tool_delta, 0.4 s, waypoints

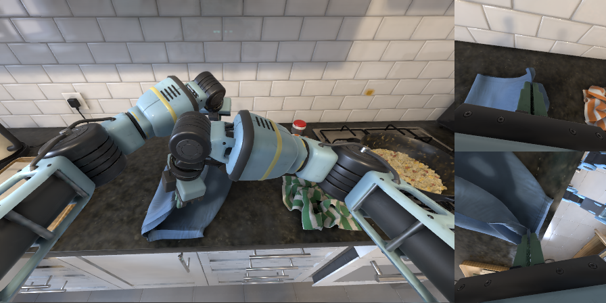R -119 377 231, -28 96 -2, 48 12 -87, 4. L -37 338 585, 6 77 64, 100 0 -10, 3. Base. Head 0 42. Camera 1412, 0 67 74, 100 0 0

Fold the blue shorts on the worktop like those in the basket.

R489493504500500500498 L500499501500500500497 B500488500
